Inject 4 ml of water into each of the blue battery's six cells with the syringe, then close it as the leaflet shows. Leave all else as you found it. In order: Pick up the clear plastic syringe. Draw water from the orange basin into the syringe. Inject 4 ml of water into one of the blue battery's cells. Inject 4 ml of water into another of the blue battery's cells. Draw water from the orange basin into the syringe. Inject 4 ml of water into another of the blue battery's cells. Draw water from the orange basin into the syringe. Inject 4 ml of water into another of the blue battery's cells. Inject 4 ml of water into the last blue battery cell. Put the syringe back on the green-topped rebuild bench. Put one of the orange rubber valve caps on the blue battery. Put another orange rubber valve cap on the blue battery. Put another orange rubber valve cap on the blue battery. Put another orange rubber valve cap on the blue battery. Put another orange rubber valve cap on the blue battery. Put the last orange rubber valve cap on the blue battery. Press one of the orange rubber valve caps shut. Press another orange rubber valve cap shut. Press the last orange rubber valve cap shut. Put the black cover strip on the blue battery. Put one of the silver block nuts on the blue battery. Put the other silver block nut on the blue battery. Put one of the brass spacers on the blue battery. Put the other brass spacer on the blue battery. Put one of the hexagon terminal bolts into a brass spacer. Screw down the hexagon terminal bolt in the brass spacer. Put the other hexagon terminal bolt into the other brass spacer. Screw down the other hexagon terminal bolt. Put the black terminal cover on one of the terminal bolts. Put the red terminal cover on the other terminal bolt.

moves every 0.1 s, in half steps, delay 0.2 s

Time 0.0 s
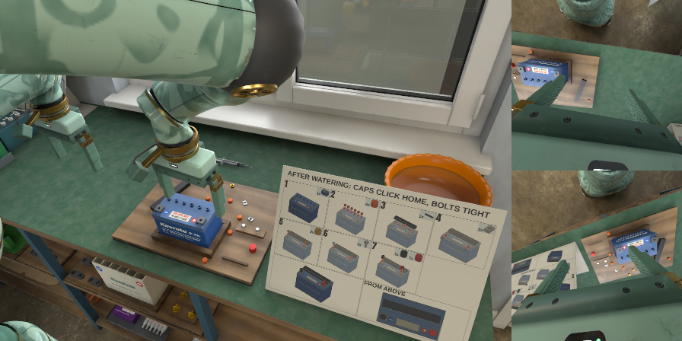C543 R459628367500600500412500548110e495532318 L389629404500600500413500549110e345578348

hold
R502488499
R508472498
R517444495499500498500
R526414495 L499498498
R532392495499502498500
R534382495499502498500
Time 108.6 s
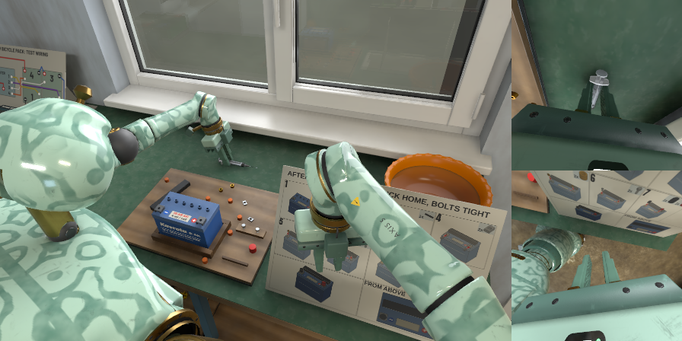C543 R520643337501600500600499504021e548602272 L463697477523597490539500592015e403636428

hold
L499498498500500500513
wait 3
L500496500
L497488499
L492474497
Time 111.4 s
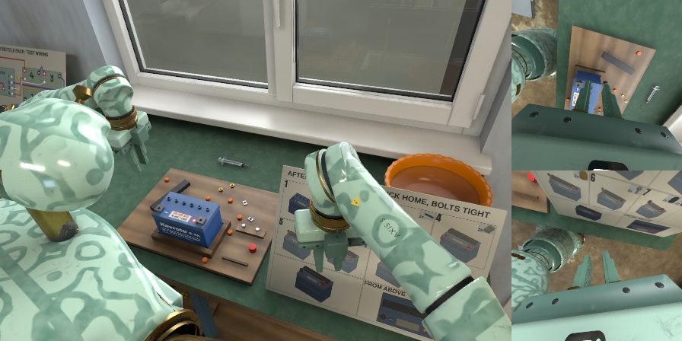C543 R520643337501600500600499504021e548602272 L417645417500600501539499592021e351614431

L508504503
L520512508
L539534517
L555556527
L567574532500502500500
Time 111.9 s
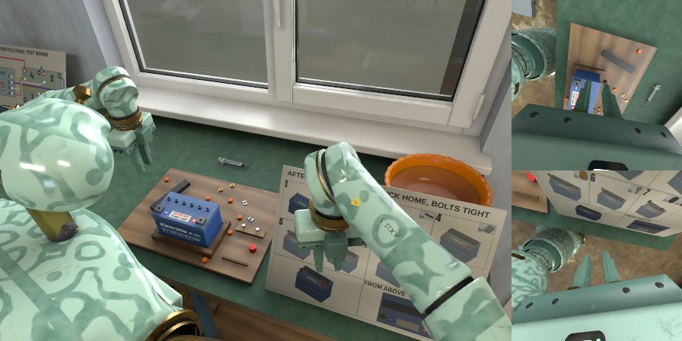C543 R520643337501600500600499504021e548602272 L422649419500600500539500592021e355616432

L574586533499502498500
L574592533
L571592532
L563588530
L554580525
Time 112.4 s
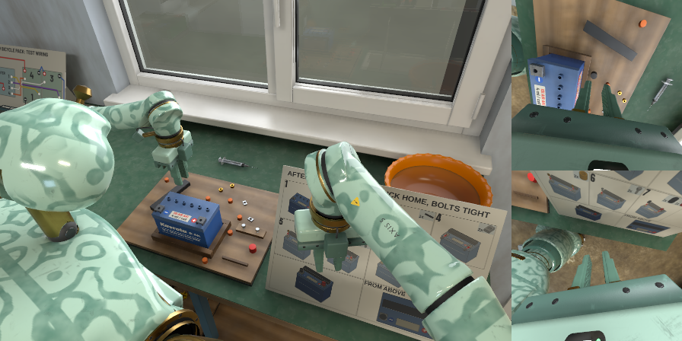C543 R520643337501600500600499504021e548602272 L441672428499600499540501592021e370628434

L537558518501502497500
L520532510
L508514503502500499500
hold
hold
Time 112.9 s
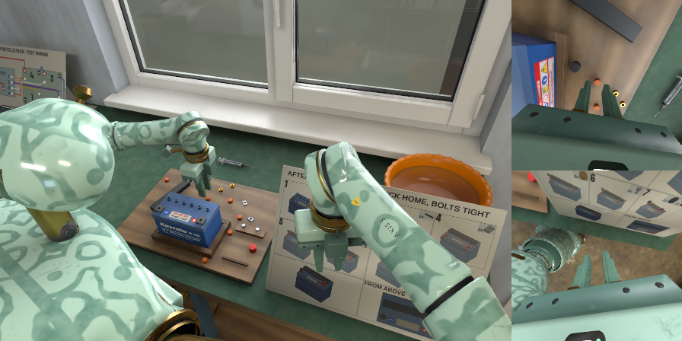C543 R520643337501600500600499504021e548602272 L450686432499600499540501592021e378636433

hold
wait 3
L501514502
L501528502
L500530500
L500524500
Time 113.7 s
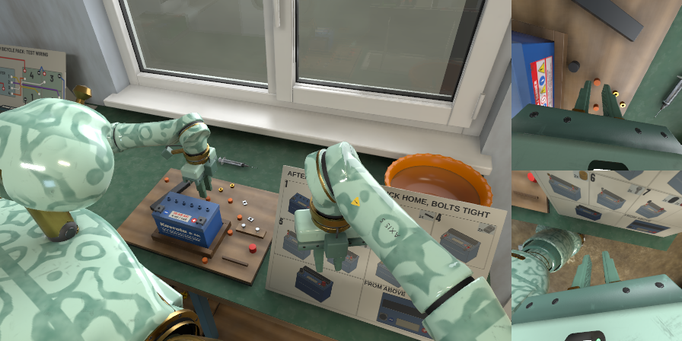C543 R520643337501600500600499504021e548602272 L450689432500600500540500592021e378637433

L500514500
hold
hold
L499498498502500499491
hold
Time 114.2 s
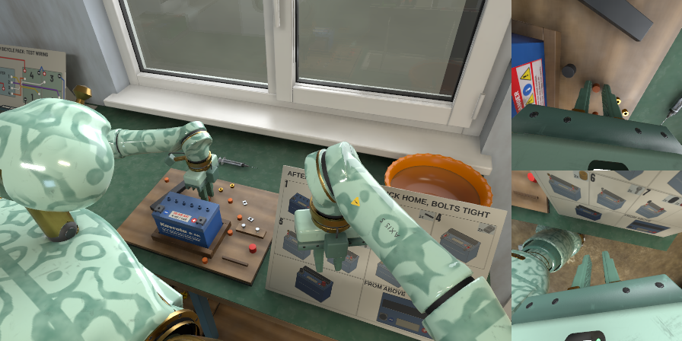C543 R520643337501600500600499504021e548602272 L450692432500600500540500592021e378639432

hold
hold
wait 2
L499484498497500499500
L498466496
L496440491
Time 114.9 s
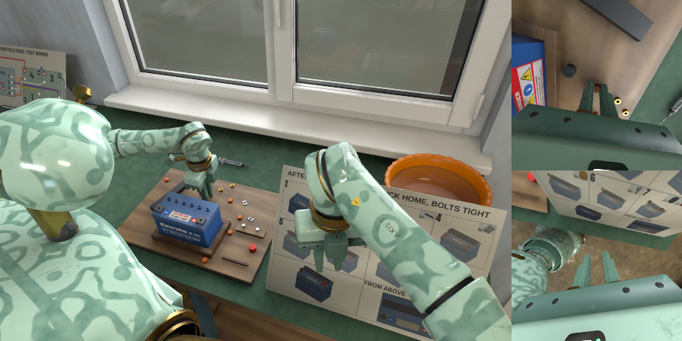C543 R520643337501600500600499504021e548602272 L450692432500600500540500592012e377639432

L492418484
L488408470
L483410455
L476426436
L471446421
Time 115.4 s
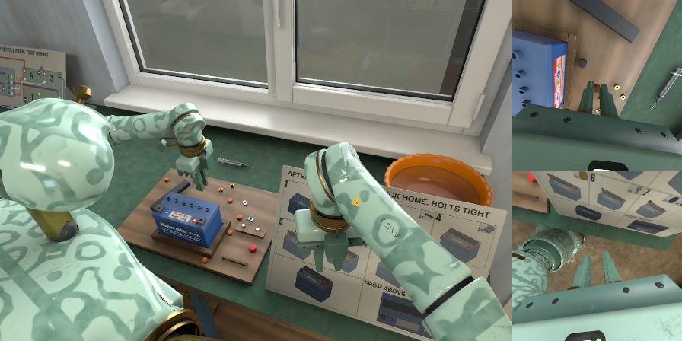C543 R520643337501600500600499504021e548602272 L448673427501600499540500592012e376628434

L471474421
L475498430
L484508452
L490510474
L497506488
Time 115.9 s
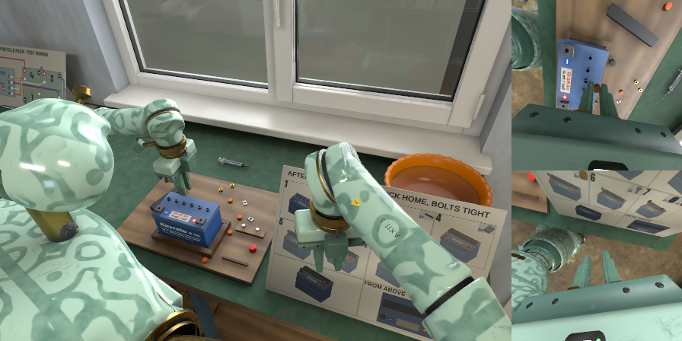C543 R520643337501600500600499504021e548602272 L441664408501600500540500592012e376627435

L498502496
hold
hold
hold
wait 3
L499500498
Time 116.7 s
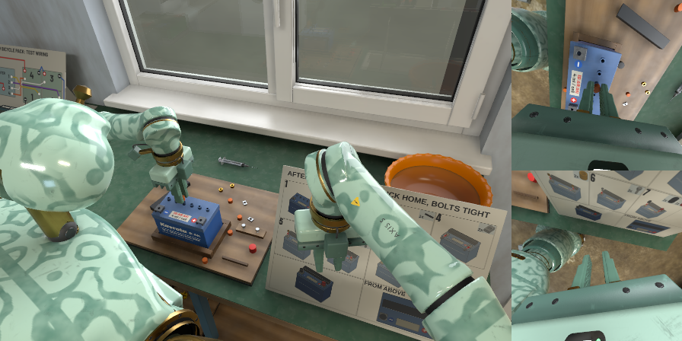C543 R520643337501600500600499504021e548602272 L440665406500600499540501592012e376628435

hold
L499500498
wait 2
L500504500
L501510502
L500508500
L500504500
L499502498
L496502497
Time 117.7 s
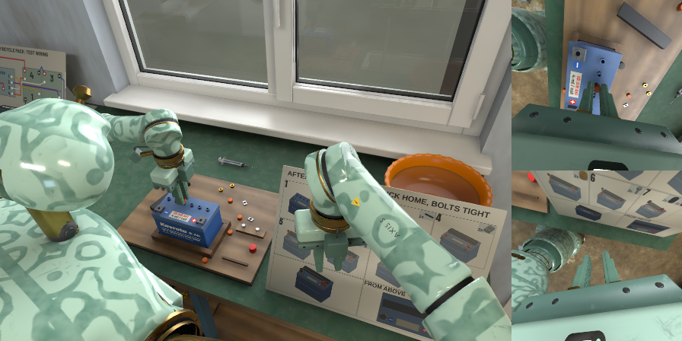C543 R520643337501600500600499504021e548602272 L441667406500600499540501592012e376629434

hold
L500500496
L503500496
hold
L500502500
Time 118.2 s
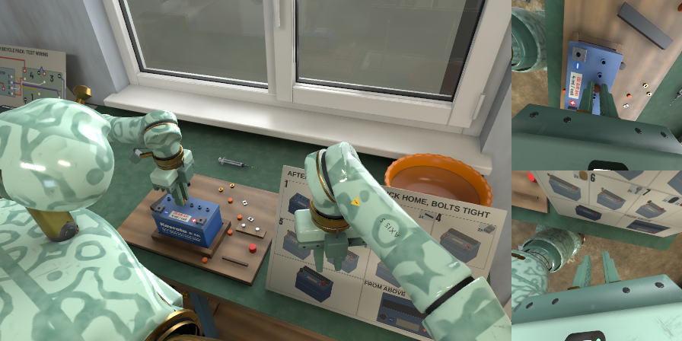C543 R520643337501600500600499504021e548602272 L441667406501600499540500592013e376629434

L499502503
L498502501
L499504498
hold
hold
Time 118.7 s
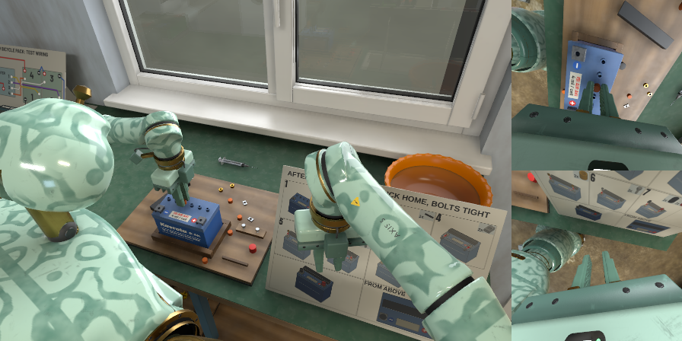C543 R520643337501600500600499504021e548602272 L441668406500600499540501592013e376630434

hold
L498500501500500500507
hold
L499500498
hold
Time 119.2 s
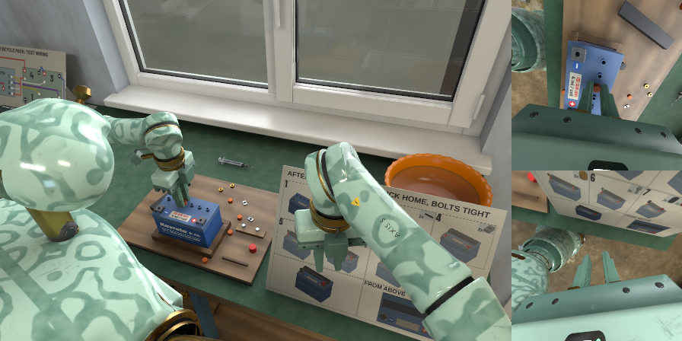C543 R520643337501600500600499504021e548602272 L441668406500600499540501592020e375630434

L499494498
L500486500
L504474505500502500500
L515460513500504500500
L534470530503508501500
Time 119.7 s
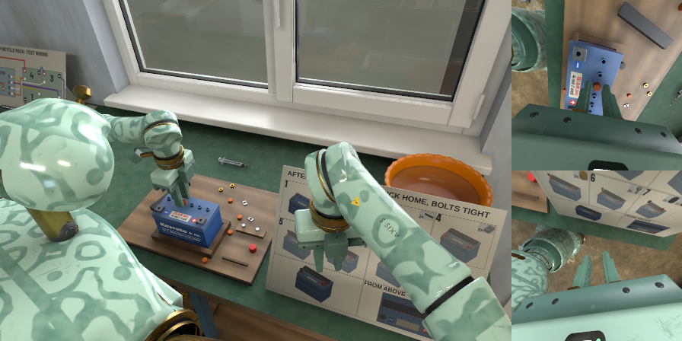C543 R520643337501600500600499504021e548602272 L441666407500600499541501591020e376628434

L557498550503510501500
L572530563500512500500
L578560565500512500500
L571578559502510499500
L557584550504510498500
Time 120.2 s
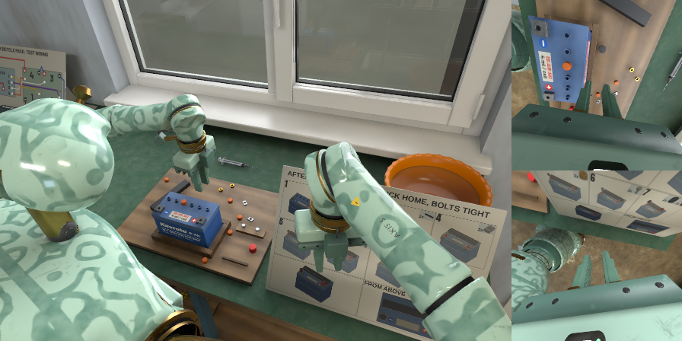C543 R520643337501600500600499504021e548602272 L457669420499600499549501587020e387626434

L542572535503510496500
L524550522
L509528509502504499500
L503512501502502499500
hold
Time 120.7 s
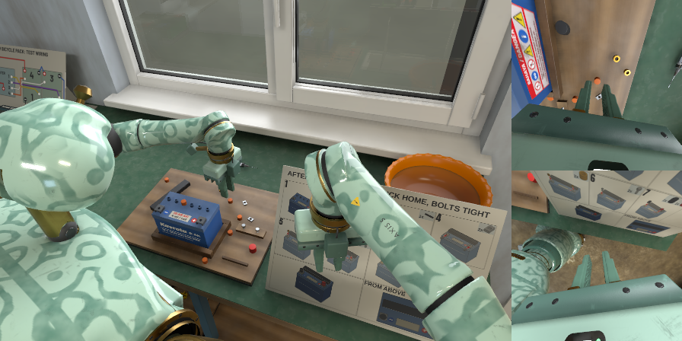C543 R520643337501600500600499504021e548602272 L467685429499600500555500584020e395633431

hold
hold
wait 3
L500514500
L500528500
L499532498
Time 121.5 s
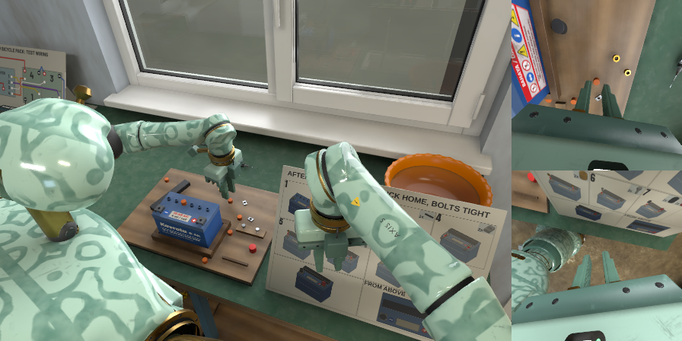C543 R520643337501600500600499504021e548602272 L467687428500600500555500583020e394635431

L499526498
L499514498
hold
hold
L500500500500500500492
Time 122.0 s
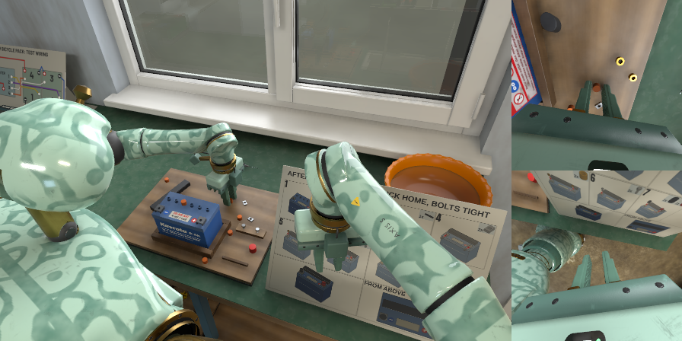C543 R520643337501600500600499504021e548602272 L467692428500600501555500583020e394638430

hold
hold
hold
L497484499497502499500
L496464497
L495436489
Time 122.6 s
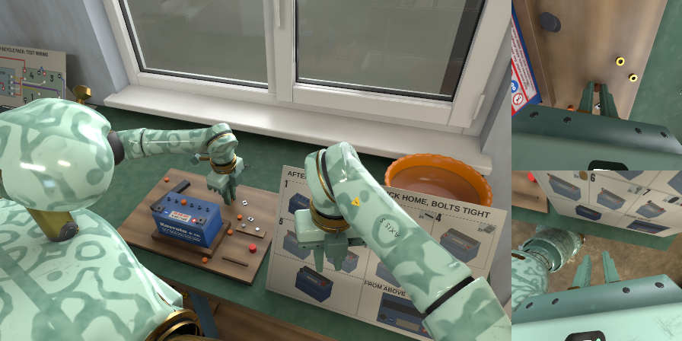C543 R520643337501600500600499504021e548602272 L467692428500600500555500583012e394637431

L492414479
L487406464
L481408447
L473426426
L469450413
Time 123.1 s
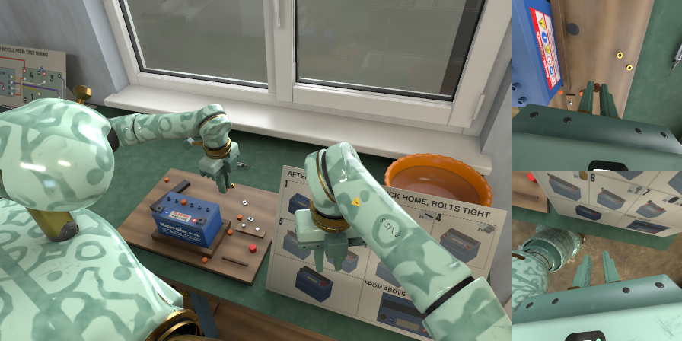C543 R520643337501600500600499504021e548602272 L465672422501600500556500583012e393626433

L470478415
L472500424
L481510447
L490510469
hold
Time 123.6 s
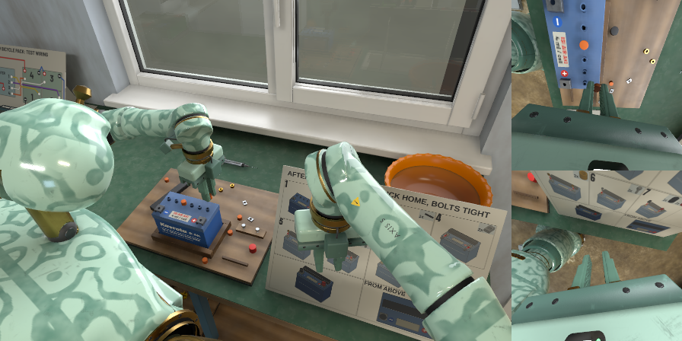C543 R520643337501600500600500504021e548602272 L457664402501600500556500583012e394625433

L498502496
hold
hold
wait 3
L500502500
L501506502
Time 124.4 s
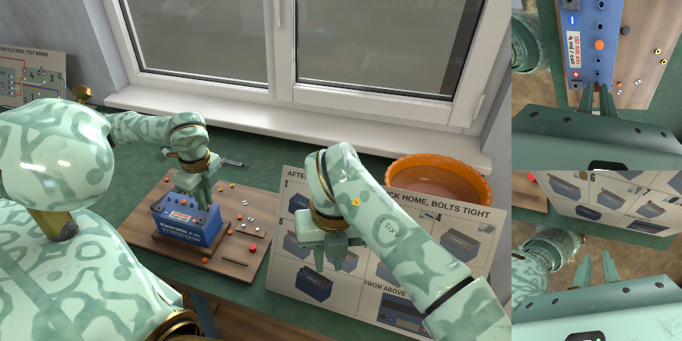C543 R520643337501600500600499504021e548602272 L456665399500600499556501583012e394626433

L500508500
L500506500
L499502498
L497500499
L498500496
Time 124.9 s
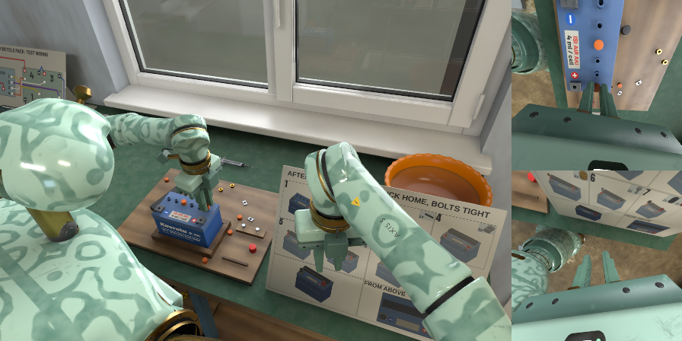C543 R520643337501600500600499504021e548602272 L457667400500600499556501583012e394627433

L500500496
L501500497
L502500499
L501502502
hold
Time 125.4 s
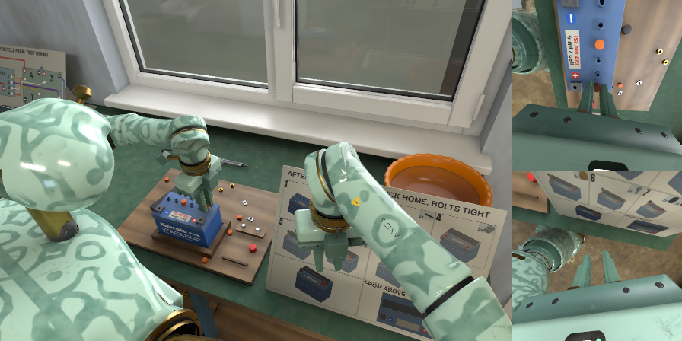C543 R520643337501600500600499504021e548602272 L457667399500600499556501583012e394627433

L498502501
L497504499
L499504498
hold
hold
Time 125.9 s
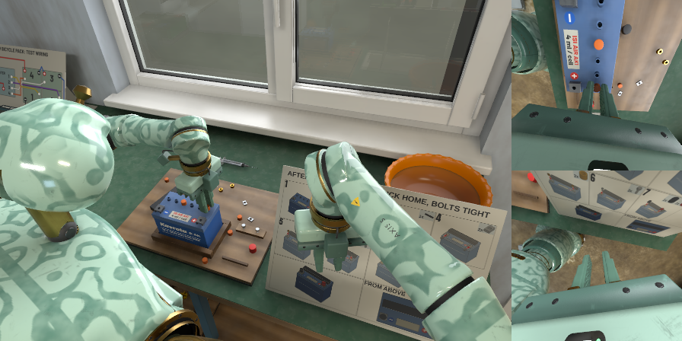C543 R520643337501600500600499504021e548602272 L457668399500600499556501583013e394628433

hold
L497498499500500500507
hold
hold
L500500500
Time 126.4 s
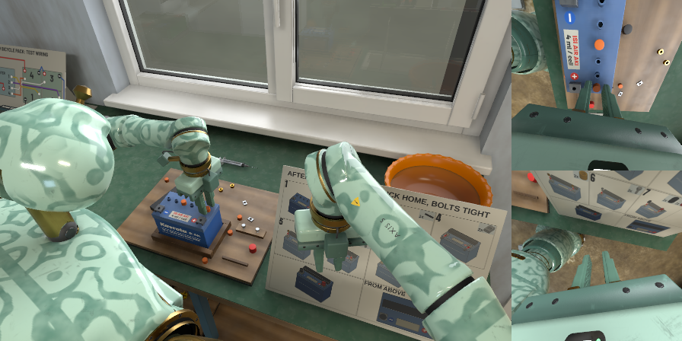C543 R520643337501600500600499504021e548602272 L456668399500600499556501583020e394628433

L500496500
L500488500
L504480505500504500500
L512472516499510498500
L526476532495524494500
L541492549490546489500e496502502
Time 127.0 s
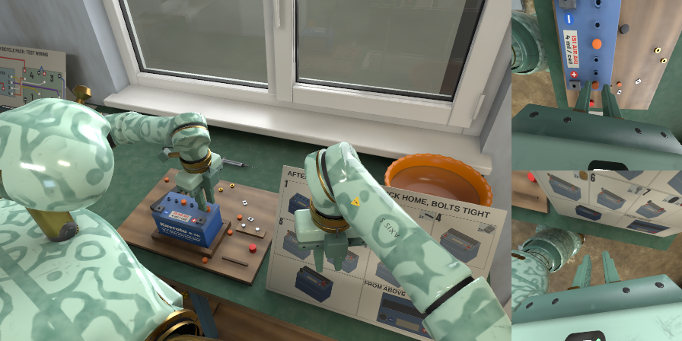C543 R520643337501600500600499504021e548602272 L458664401501600499559501581020e394625433

L551518555486564485500
L555548554481574485500
L548570539481570489500
L535584517482562491500
L521578501488548493500
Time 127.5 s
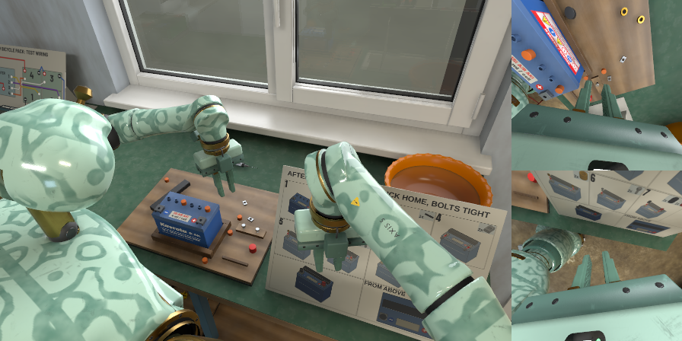C543 R520643337501600500600499504021e548602272 L471672414506598481593502536020e397629432

L508556494493530495500
L503530492496514497500
L500512496
hold
hold
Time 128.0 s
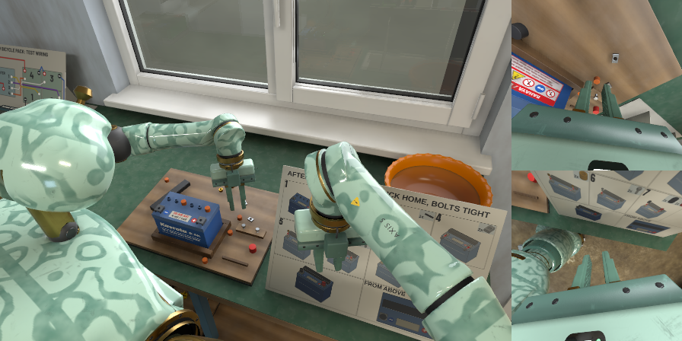C543 R520643337501600500600499504021e548602272 L474685414503596472599500511020e400635430

hold
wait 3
L500514496
L501530493
L502532490
L500526491
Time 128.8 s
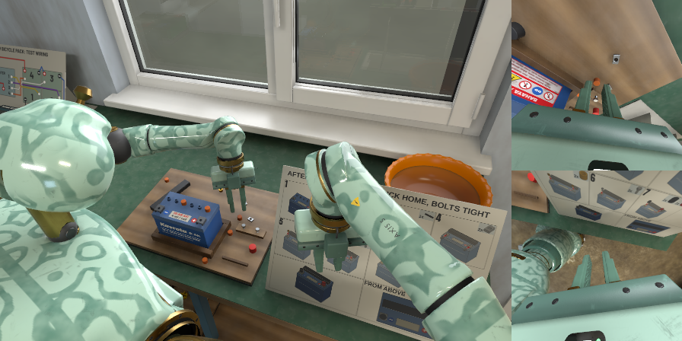C543 R520643337501600500600499504021e548602272 L474689413503596473599500512020e400637429

L499514494
hold
hold
L500498500500502500492
hold
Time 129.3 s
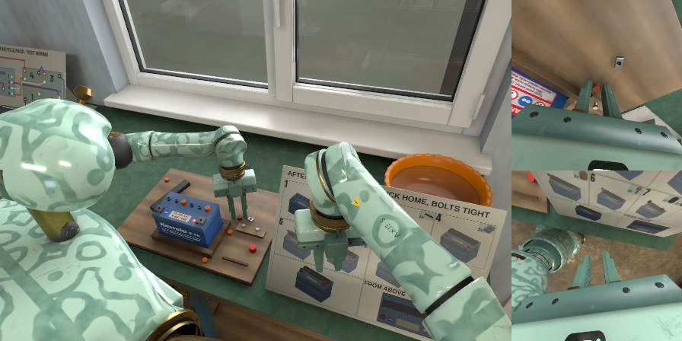C543 R520643337501600500600499504021e548602272 L474692412503596473599500511020e400639429

L499500498500500500500
hold
hold
hold
L497482504
L495462507
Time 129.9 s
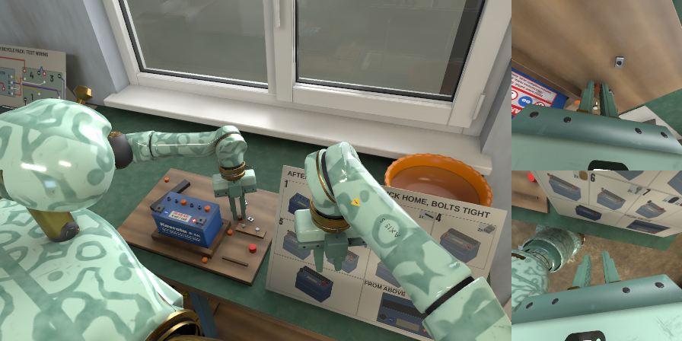C543 R520643337501600500600499504021e548602272 L474692412503596473599500511012e400639429

L487434511
L478412510500496500500
L464404499500482500500
L449408487500464500500
L440430471500444500500
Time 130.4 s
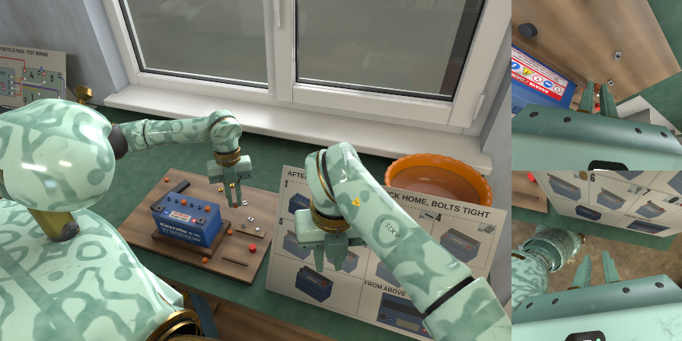C543 R520643337501600500600499504021e548602272 L471676414504596473599500514012e395630432

L437456462498430501500
L440482458498432501500
L449500458498442501500
L465510468498464501500
L480512481498484501500
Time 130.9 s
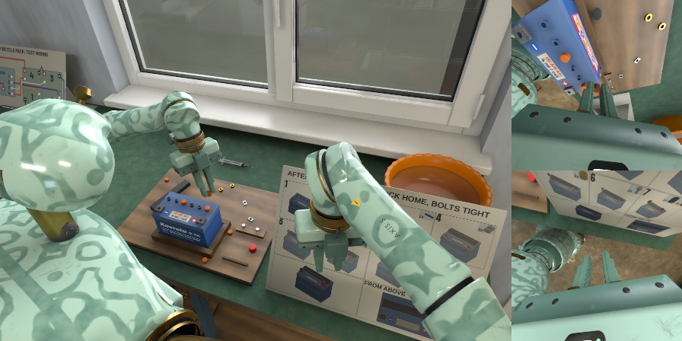C543 R520643337500600500600500504021e548602272 L455663405518596480577499564012e377633434

L490508489
hold
hold
hold
hold
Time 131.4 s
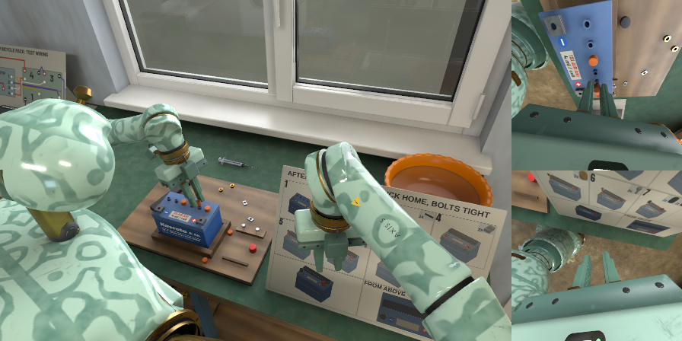C543 R520643337501600500600499504021e548602272 L451665402520596481569499572013e375635434

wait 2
L500504500
L501508502
L501508502
L500506500
L497502499
L496500497
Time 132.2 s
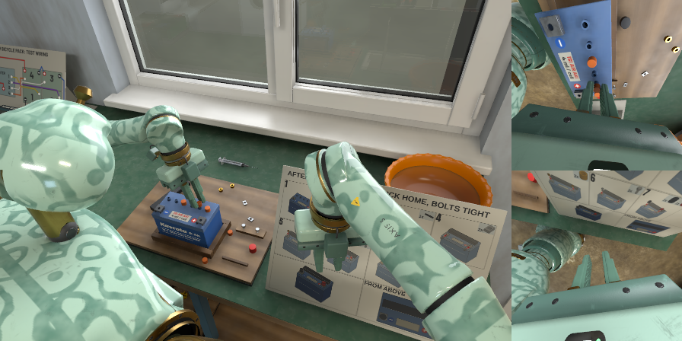C543 R520643337501600500600499504021e548602272 L451667402520596481569500572013e375636433

hold
L500502496e505508497
hold
L502502499
hold
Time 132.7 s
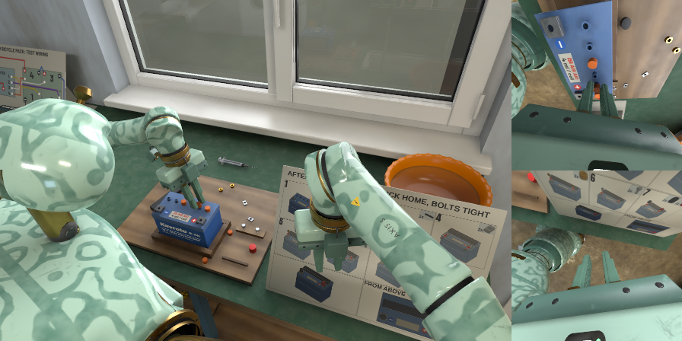C543 R520643337501600500600499504021e548602272 L451667402520596481569499572013e375637433

L499502503
L498504501
L497504499
hold
hold
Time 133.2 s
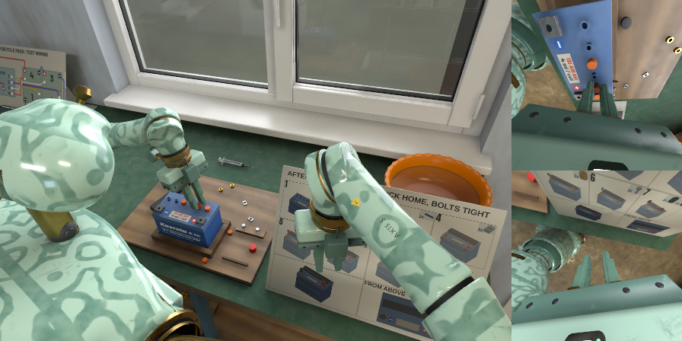C543 R520643337501600500600499504021e548602272 L451668402520596481569500572013e374637433

hold
L500500500500500500506
hold
hold
L499498498
